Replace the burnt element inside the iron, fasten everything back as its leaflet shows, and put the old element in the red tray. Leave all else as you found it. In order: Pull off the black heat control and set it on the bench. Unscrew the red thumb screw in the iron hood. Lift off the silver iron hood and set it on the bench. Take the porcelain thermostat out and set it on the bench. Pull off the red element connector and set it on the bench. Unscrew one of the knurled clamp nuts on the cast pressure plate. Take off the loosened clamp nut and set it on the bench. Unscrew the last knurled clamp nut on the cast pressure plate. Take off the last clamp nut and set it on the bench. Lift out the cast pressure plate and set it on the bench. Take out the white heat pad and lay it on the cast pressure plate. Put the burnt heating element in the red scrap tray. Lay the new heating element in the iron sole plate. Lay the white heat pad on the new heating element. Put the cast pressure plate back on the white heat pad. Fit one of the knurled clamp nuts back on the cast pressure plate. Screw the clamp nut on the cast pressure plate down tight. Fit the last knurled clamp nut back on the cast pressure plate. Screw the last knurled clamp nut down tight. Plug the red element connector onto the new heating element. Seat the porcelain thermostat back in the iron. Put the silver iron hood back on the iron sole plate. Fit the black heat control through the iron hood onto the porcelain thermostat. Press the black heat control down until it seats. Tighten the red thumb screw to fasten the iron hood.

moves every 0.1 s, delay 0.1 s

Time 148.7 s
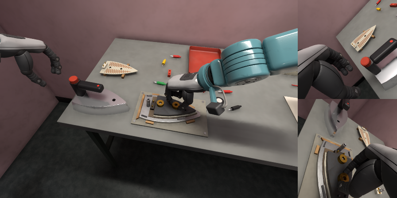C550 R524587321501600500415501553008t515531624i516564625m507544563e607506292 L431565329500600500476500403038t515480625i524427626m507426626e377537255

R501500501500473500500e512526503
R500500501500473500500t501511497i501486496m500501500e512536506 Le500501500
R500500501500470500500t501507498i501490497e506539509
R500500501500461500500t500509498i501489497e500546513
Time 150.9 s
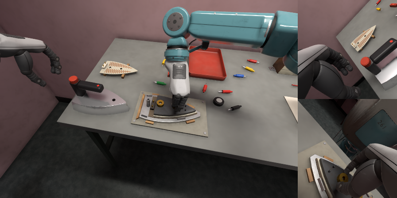C550 R524586322500600500494500400012t515528624i515565626m507545563e582531310 L431565329500600500476500403038t515480625i524427626m507426626e377537255

R500500500500551500500i500503500
R501500500500556500500m500499504e546495481
R501500500500557501500m500498507
R500499500500557501500t500499500m500498508e543490474
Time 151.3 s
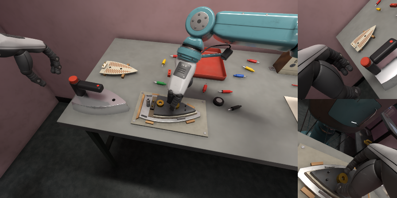C550 R524586322501600501430501429015t515526624i516568626m507544565e600529303 L431565329500600500476500403038t515480625i524427626m507426626e376537255

R500499500500554501500m500500506
R500499500500549501500m500501505e526482478
R500500500500544501500m500500502e516474482
R500500499500539501500m500500502
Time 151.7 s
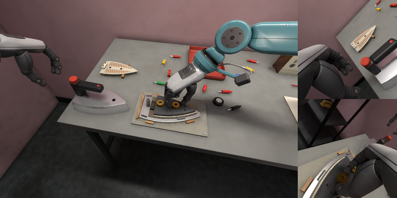C550 R524586322501600500400501496016t515525624i516568626m507544573e611521295 L431565329500600500476500403038t515480625i524427626m507426626e376537255

R500499499500536501500
R499500498500534501500e503493496
R499500499500535500500e503511501 Le500502500
R500501501500538500500e501520506 Le500497499
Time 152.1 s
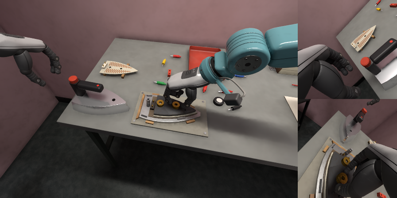C550 R524586321501600500411501546016t515525624i516568626m507543574e613517292 L431565328500600500476500403038t515480625i524427626m507426626e377537255

R500499501500542500500
R500499501500547500500
R499500501501553500500
R499500501501556500500e452495529
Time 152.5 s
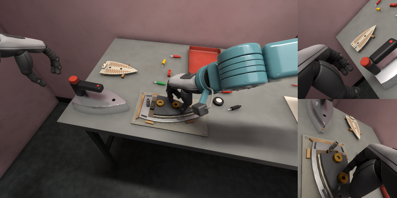C550 R525586322501600499457501590016t515525624i516568626m507543574e605521300 L431565329499600500476500403038t515480625i524427626m507426626e376537255

R499500501501557500500
R500500500500557499500e445498524
R500501499500557499500e444491517
R500500500500557499500e443474507
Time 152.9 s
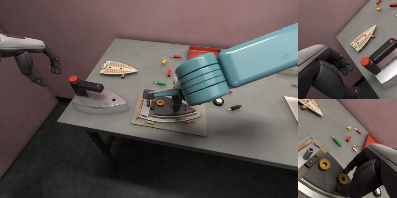C550 R524586321499600500537501593016t515525624i516568626m507543574e582518308 L431565328499600500476500403038t515480625i524427626m507426626e377537255

R500499500500557498500e447468500
R500499500499557499500e455473496
R500500500499555500500e464482496
R500499500500538500500e475488495
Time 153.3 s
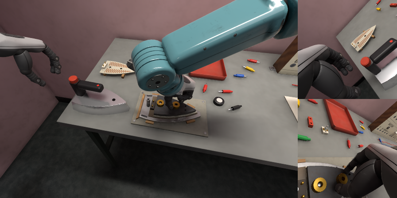C550 R524586322500600500593500536016t515525624i516568626m507543574e564508307 L431565329500600500476500403038t515480625i524427626m507426626e377537255

R500499500500516500500
R500499500500503500500
hold
hold
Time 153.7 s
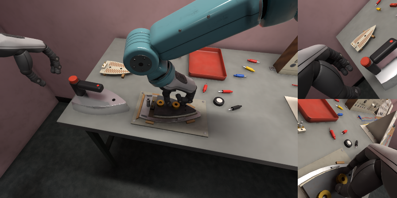C550 R524586322500600500599500512016t515525624i516568626m507543574e561506307 L431565328500600500476500403038t515480625i524427626m507426626e377537255

R500503500t500504500i500494500
R500504500t500505500
R500503500500499499500i500494500
Rt500500499i500497499
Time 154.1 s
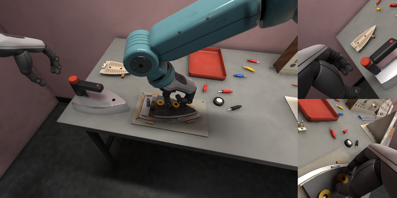C550 R524587321500600500599500513011t515528624i515565626m507543574e561507307 L431565328500600500476500403038t515480625i524427626m507426626e376537255

R500501500500498500500t501505499i501492498m500500499
R500501500500494501500t501511497i502487496m500500497
R500500500500475500500t501516496i502484495
R499500500500455500500m500500497e514486494
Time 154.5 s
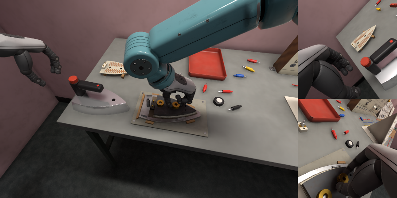C550 R524587322500600500598500521009t516529624i516563626m507543572e562506306 L431565328500600500476500403038t515480625i524427626m507426626e376537255

R500500500500446500500i502484495m500500497
R500500499500444500500m500500497
R500500500500444500500m500500497e538491491
R500500500500444500500m500500497
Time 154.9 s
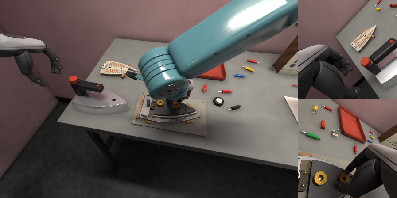C550 R524587322500600500554500584009t516530624i515563626m507544569e574501304 L431565329500600500476500403038t515480625i524427626m507426626e376537255

R501500499500443500500
R501501499499443500500m500500497e563516485
R501501499499445500500e564527483
R501501500500447501500
